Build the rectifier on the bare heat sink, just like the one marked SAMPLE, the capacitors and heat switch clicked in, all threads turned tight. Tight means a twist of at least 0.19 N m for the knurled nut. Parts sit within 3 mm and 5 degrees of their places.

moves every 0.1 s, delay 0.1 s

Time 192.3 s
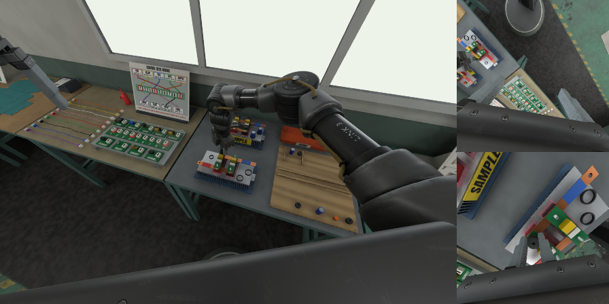C552 R493650366500600500557500418022e542558337 L408546307500600500406500465110e378478250

R497500501500452500500
R497500501500438500500
R497500501500436500500e491483498
R498500501500435500500
R498500500500439500500
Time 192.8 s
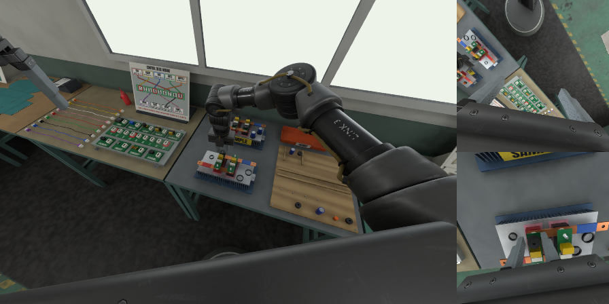C552 R492651366500600500600500501029e538552337 L408546307500600500406500465110e378478250

R499500499500461500500
R499499499500483500500
hold
R500500500
hold
hold
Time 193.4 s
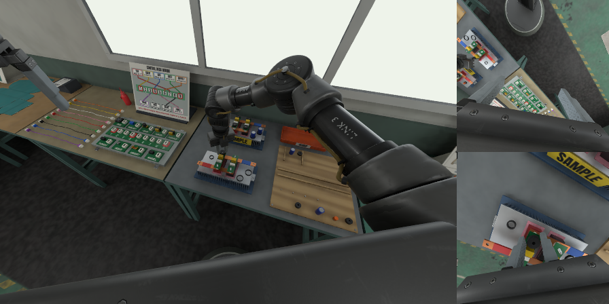C552 R491651366500600500594500535029e536550336 L408546307500600500406500465110e378478250

hold
R501500500500525500488
R503500500500550500500
R504500500500563500500
R503500500500564501500
R503500499500565500500e508514501
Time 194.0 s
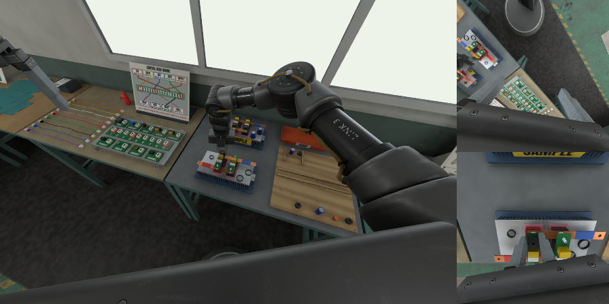C552 R492651366500600500596500471024e540555337 L408546307500600500406500465110e378478250

R502500498500561500500
R501500499500540500500
R500500500500512500510
R499500501500478500506
R498500502500452500500
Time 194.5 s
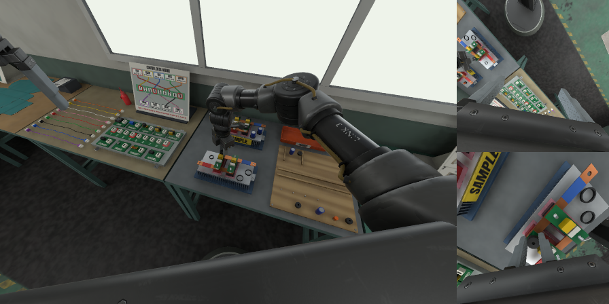C552 R493650366500600500559500419023e541558337 L408546307500600500406500465110e378478250

R497500502500438500500e491483499
R497500501500436500500
R497499500500436500500
R498499499500439500500
R499499499500460500500
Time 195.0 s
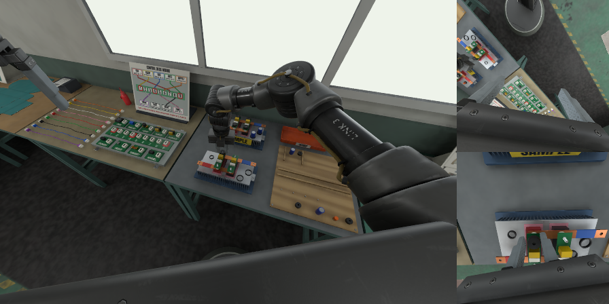C552 R492650366500600500599500511029e537550336 L408546307500600500406500465110e378478250

R500500500500487500487
R501501500500522500500
R502501500500548500500
R503500500500562501500
R503500499500565501500
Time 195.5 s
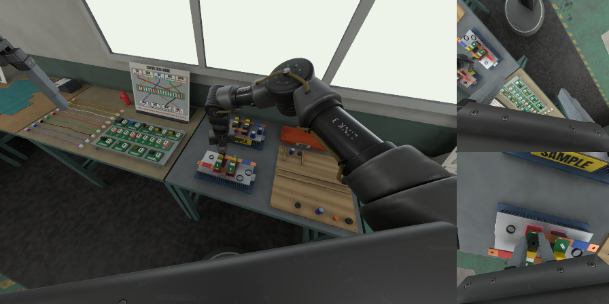C552 R492650366501600500600499494023e539553337 L408546307500600500406500465110e378478250

R503500498500566500500e509514501
R502500498500561500500
R501500498500540500500
R500500499500513500510
R499500501500479500507
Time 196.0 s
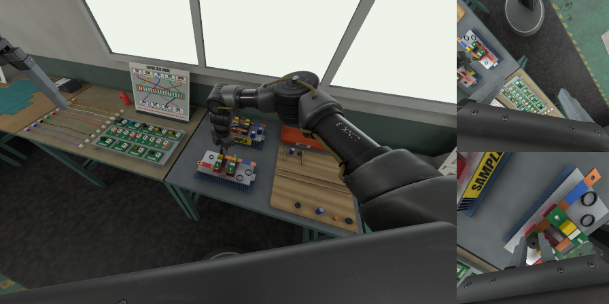C552 R493650366500600500556500417023e542558337 L408546307500600500406500465110e378478250

R498500502500452500500
R497500502500438500500
R497500501500435500500e491483498
R497500500500435500500
R498499499500439500500
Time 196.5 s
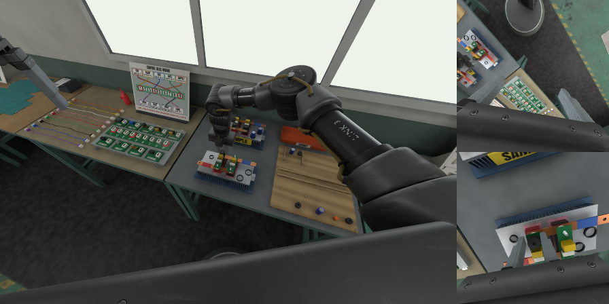C552 R492650366500600500599500490030e538552337 L408546307500600500406500465110e378478250

R499500499500461500500
R499500500500487500487
R501500500500522500500
R503500500500548500500
R504500500500562500500
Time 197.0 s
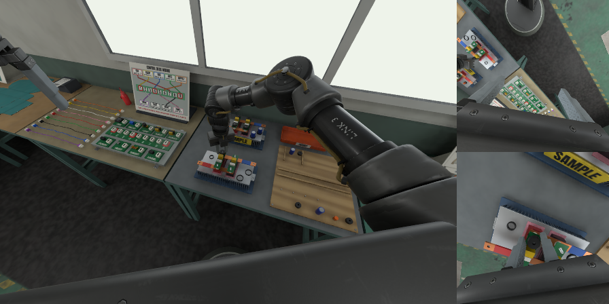C552 R492650366500600500599500515024e538552337 L408546307500600500406500465110e378478250

R503500499500565500500e508514501
R503500498500565500500
R502500498500561501500
R501500498500541501500
R500500499500513500510
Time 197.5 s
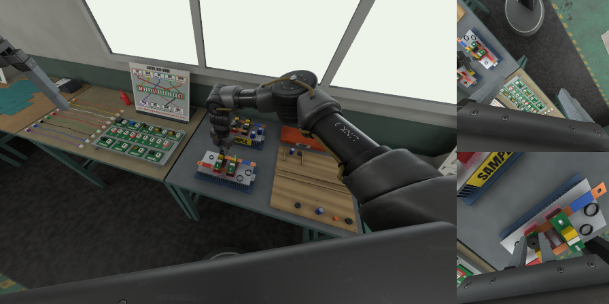C552 R493651366500600500561500421024e542559337 L408546307500600500406500465110e378478250

R499500501500479500506
R498500502500452500500
R497500502500438500500e492483498
R497500501500435500500
R497499500500436500500
